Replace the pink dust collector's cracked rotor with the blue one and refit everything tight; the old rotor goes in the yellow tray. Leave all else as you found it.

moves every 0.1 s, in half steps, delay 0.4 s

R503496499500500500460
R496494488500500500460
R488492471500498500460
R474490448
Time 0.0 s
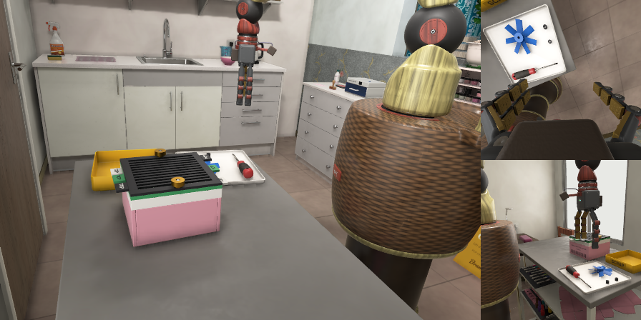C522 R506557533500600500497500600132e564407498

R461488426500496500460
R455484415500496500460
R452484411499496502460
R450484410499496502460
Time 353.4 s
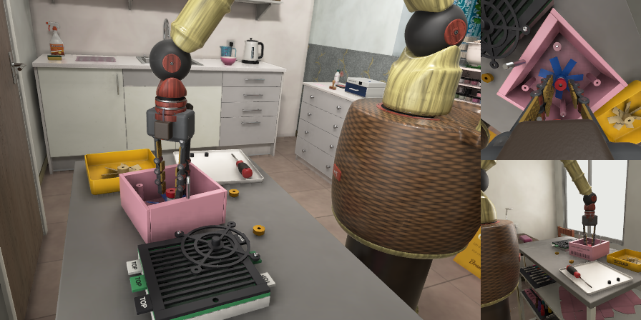C522 R467586427500600500401500511034e533437446

R502496501499388502489
R501496503499388502500
R503496503500396500500
R504496502500436500500
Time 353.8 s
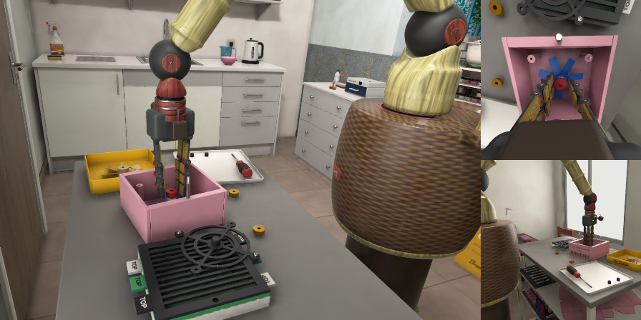C522 R467586427501600500426500433034e533437446

R502496501500484500500
R502496501500542500500
R502496501500590500500
R502496501500610500500
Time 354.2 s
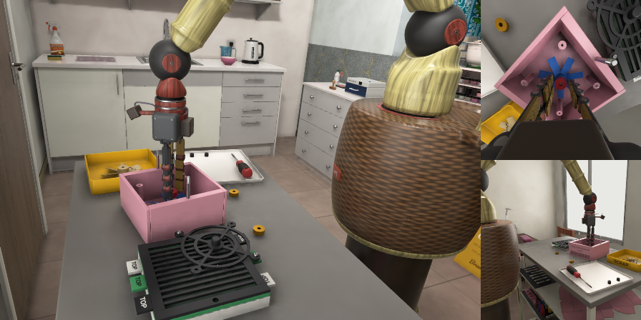C522 R467586427500600500499500400034e533437446

R502496501500614500500
R502496501500614500500
R502496501500612500500
R500496500500612500500
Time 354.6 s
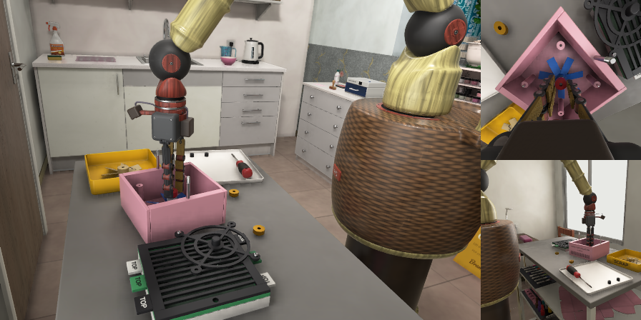C522 R467586427500600500475501403025e533437445

R500496500500614500500
R500496500499614502500
R500496500499612502500
R500496500498612499500
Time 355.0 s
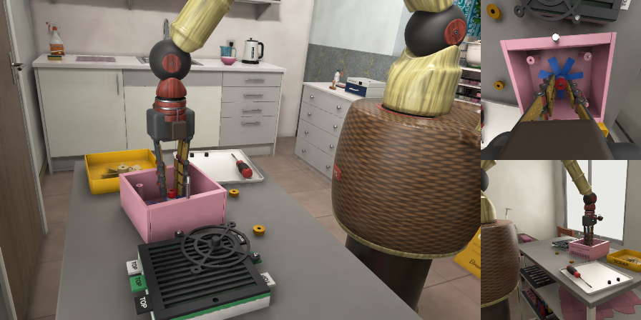C522 R467586428500600500411501454025e533437446

R500496500498614499500
R500496500500614500500
R500496500500612500500
R499496502499612502500
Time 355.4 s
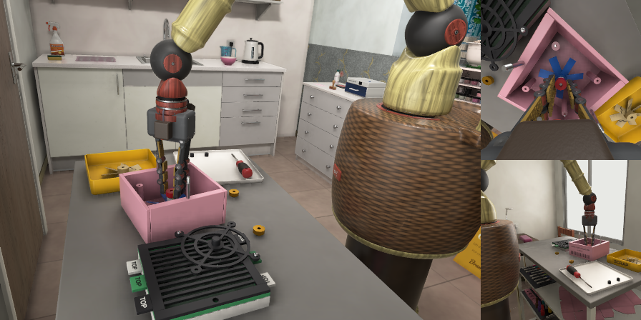C522 R467586428500600500407500536025e533437445

R499496502499614502500
R499496502500614500500
R499496502500612500500
R499496502500612500500
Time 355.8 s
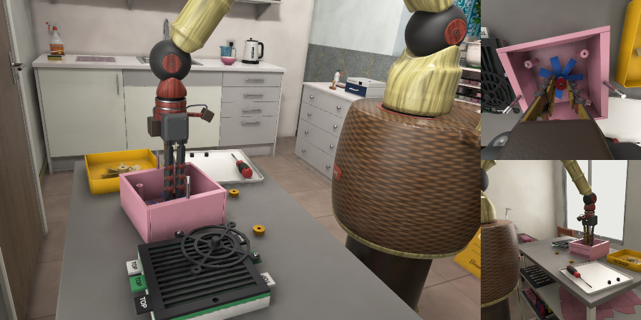C522 R467586427501600500465500594025e533437445

R499496502499612502500
R499496502499614502500
R499496502500614500500
R499496502500612500500
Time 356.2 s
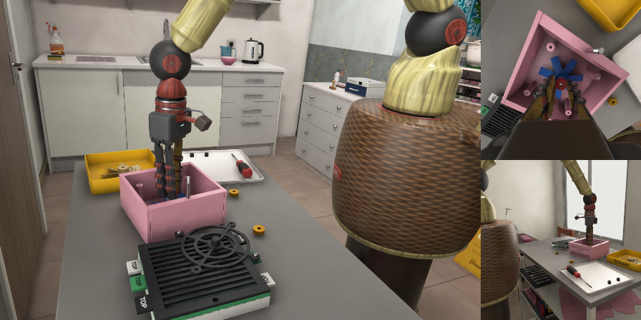C522 R467586427500600500547500588025e533437445

R499496502500612500500
R499496502500612500500
R499496502502612501509
R499496502502612501500
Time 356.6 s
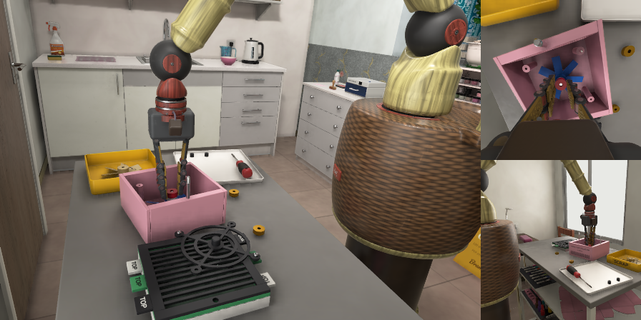C522 R467587427500600500597500523025e533437445

R499496502500606500500
R499496502499566502500
R500496500499524502500
hold
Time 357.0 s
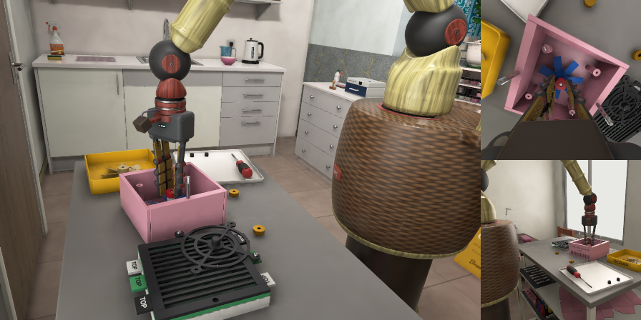C522 R467587427501600500582500443025e533437445

hold
hold
hold
R503496503
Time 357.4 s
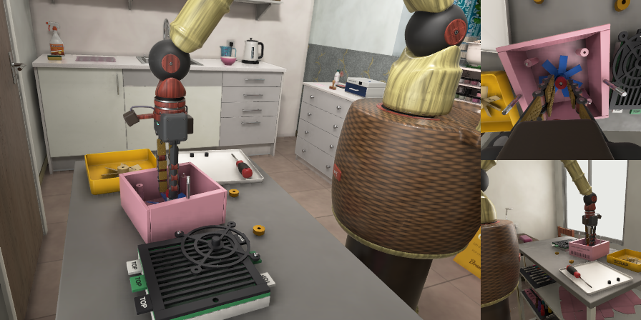C522 R467586427500600500544500410032e533437445

hold
R503496503
hold
R503496503
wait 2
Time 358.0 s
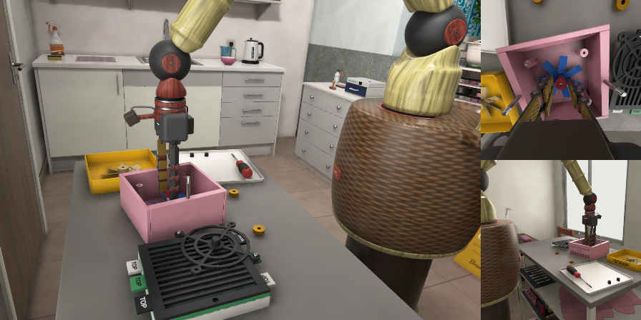C522 R467586427500600500544500410034e533437445

R502496501500452500500
R502496501500406500500
R501496503500390500500
R503498503499388502500
R504498502499388502500
R504496502500388500500
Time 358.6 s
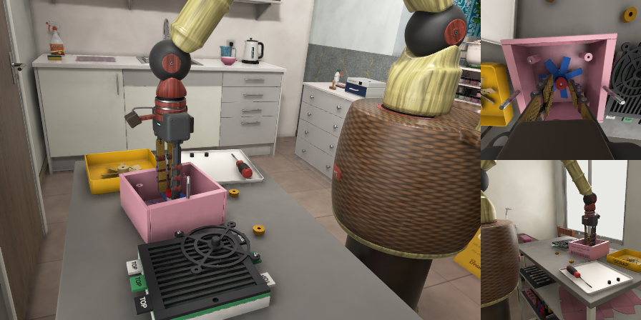C522 R467586427500600500564500423034e533437446

R501494503500388500500
R501496503500388500500
R502498501500388500500
R502496501500388500500
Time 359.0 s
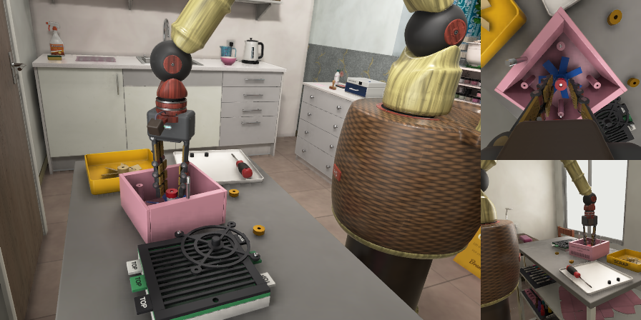C522 R467587428500600500600500496034e533437445

R501496503499388502500
R503496503499388502500
R503496503500388500500
R502496501500388500500
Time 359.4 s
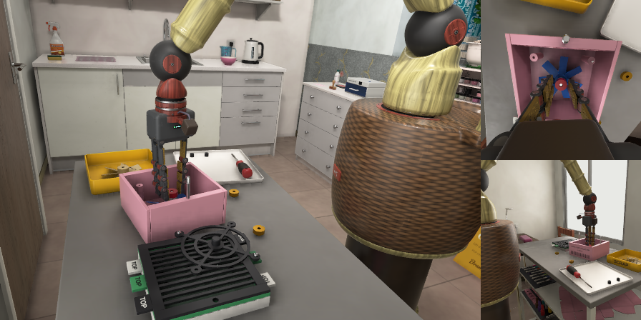C522 R467587427500600501569500572034e533437445

R502496501500388500500
R502496501500388500500
R501496503500386500500
R501498503500386500500
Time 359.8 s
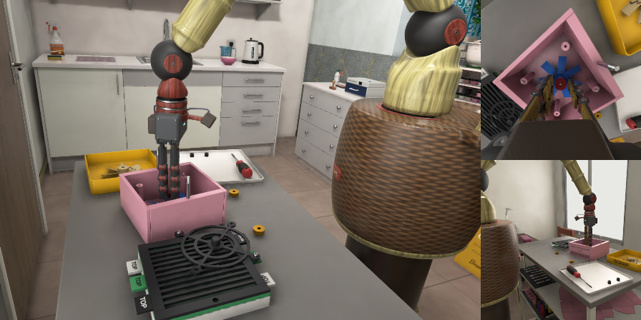C522 R467586428500600500492500600034e533436446

R503498503499388502500
R504496502499388502500
R504496502500388500500
R502496501500388500500
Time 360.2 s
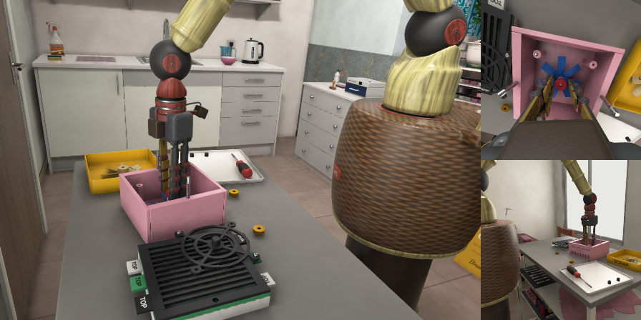C522 R467586428500600500420500559034e533437446

R501496503500388500500
R501496503499388502500
R503496503499388502500
R504496502500388500489
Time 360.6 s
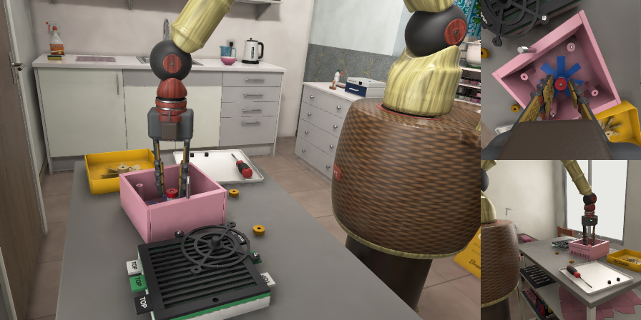C522 R467587427500600500402500479034e533437446

R502496501500388500500
R502496501500396500500
R503498503500434500500
R503496503500484500500
